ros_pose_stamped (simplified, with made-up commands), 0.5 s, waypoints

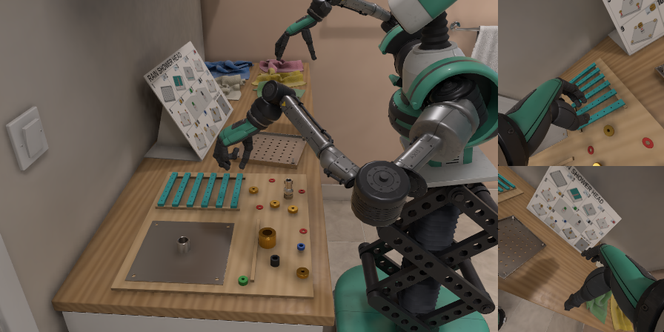R 400 -328 239, 0 0 -100, 100 0 0, 96, tips 15 -12 123, 21 106 124, 4 106 125, -13 107 122, -28 104 102. L 547 172 100, 4 0 -100, -100 -1 -4, 21, tips 15 -29 125, 24 -65 125, 6 -65 126, -10 -40 66, -22 -39 60. Base. Camera 398 1110 625, 10 -87 -49, -99 -10 -3
right_pose: {position: {x: 0.3997, y: -0.3277, z: 0.2387}, orientation: {x: -0.707, y: -0.707, z: 0.000, w: 0.002}}
right_gripper: {position: 0.0960}
right_thumb: {thumb_x: 0.0150, thumb_y: -0.0120, thumb_z: 0.1231}
right_index: {index_x: 0.0211, index_y: 0.1057, index_z: 0.1242}
right_middle: {middle_x: 0.0040, middle_y: 0.1063, middle_z: 0.1253}
right_ring: {ring_x: -0.0125, ring_y: 0.1067, ring_z: 0.1216}
right_little: {little_x: -0.0281, little_y: 0.1044, little_z: 0.1022}
left_pose: {position: {x: 0.5474, y: 0.1716, z: 0.1000}, orientation: {x: -0.712, y: 0.702, z: -0.015, w: 0.012}}
left_gripper: {position: 0.0209}
left_thumb: {thumb_x: 0.0150, thumb_y: -0.0288, thumb_z: 0.1248}
left_index: {index_x: 0.0238, index_y: -0.0649, index_z: 0.1254}
left_middle: {middle_x: 0.0060, middle_y: -0.0645, middle_z: 0.1255}
left_ring: {ring_x: -0.0097, ring_y: -0.0404, ring_z: 0.0661}
left_little: {little_x: -0.0215, little_y: -0.0389, little_z: 0.0595}
base: {forward: 0.0000, left: 0.0000, turn_left: 0.000}

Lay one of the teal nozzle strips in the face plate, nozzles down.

left_pose: {position: {x: 0.5440, y: 0.1703, z: 0.0304}, orientation: {x: -0.712, y: 0.702, z: -0.018, w: 0.011}}
left_gripper: {position: 0.0207}
left_thumb: {thumb_x: 0.0152, thumb_y: -0.0289, thumb_z: 0.1248}
left_index: {index_x: 0.0235, index_y: -0.0645, index_z: 0.1250}
left_middle: {middle_x: 0.0068, middle_y: -0.0649, middle_z: 0.1258}
left_ring: {ring_x: -0.0097, ring_y: -0.0405, ring_z: 0.0653}
left_little: {little_x: -0.0214, little_y: -0.0389, little_z: 0.0596}
base: {forward: 0.0001, left: -0.0003, turn_left: 0.000}
